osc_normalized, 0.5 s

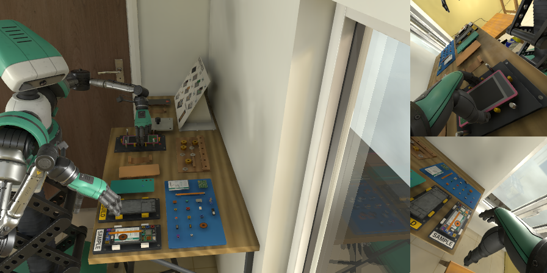R 322 -435 1029, 0 0 -100, 100 0 0, 96, tips 15 -12 123, 21 106 124, 4 106 125, -13 107 122, -28 104 102. L 434 242 879, 1 0 -100, 1 100 0, 72, tips 15 -3 124, 24 -89 125, 7 -90 125, -10 -43 56, -22 -42 51. Base. Camera 495 -1339 1761, 13 87 -48, 99 -14 3

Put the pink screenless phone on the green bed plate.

[0.000, 0.000, 0.000, 0.000, 0.000, 0.000, -1.00, 0.000, 0.000, 0.000, 0.000, 0.000, 0.000, 0.000, 0.000, 0.000, 0.000, 0.000, 0.000, 0.000, 0.000, 0.000, 0.000, 0.000, 0.000, 0.000, 0.000, 0.000, -0.62, -0.003, 0.098, -0.002, 0.000, -0.062, -0.004, 0.001, -0.049, 0.001, 0.000, 0.000, 0.000, 0.000, 0.000, 0.000, 0.000, 0.000, 0.000]
